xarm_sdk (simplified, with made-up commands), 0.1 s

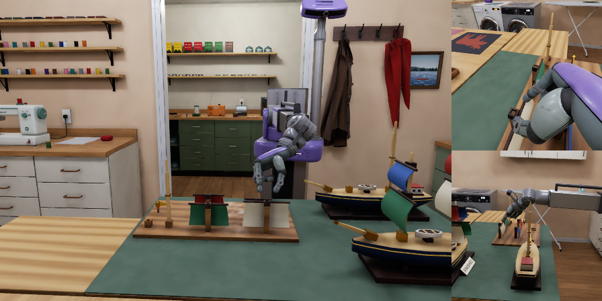R 886 118 133, 60 17 -78, 28 -96 0, 12, tips 15 26 122, 15 70 123, 6 36 87, -9 32 78, -18 32 70. Base. Camera 1688 287 406, -92 -33 -20, -34 94 0
arm.set_servo_cartesian([885.6, 118.1, 133.1, 179.6, -38.9, 16.7])
arm.set_gripper_position(111)
arm.move_thumb(15.0, 25.8, 121.7)
arm.move_index(15.2, 69.6, 123.1)
arm.move_middle(6.5, 36.2, 86.6)
arm.move_ring(-9.1, 31.8, 78.4)
arm.move_little(-18.3, 32.4, 69.9)
base.move(0.0, 0.0, 0.0)

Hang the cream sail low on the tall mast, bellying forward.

arm.set_servo_cartesian([890.1, 119.4, 127.9, 179.7, -38.9, 16.7])
arm.set_gripper_position(112)
arm.move_thumb(14.7, 26.3, 121.3)
arm.move_index(15.1, 70.3, 123.0)
arm.move_middle(5.7, 36.3, 87.1)
arm.move_ring(-9.2, 31.7, 77.9)
arm.move_little(-18.1, 32.6, 70.5)
